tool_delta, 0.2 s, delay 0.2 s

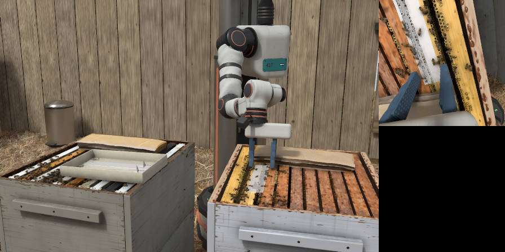R 185 379 1131, -6 96 -27, -96 1 26, 48. Camera 987, 0 23 97, 100 0 0

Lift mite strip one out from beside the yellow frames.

R500500500500500500483
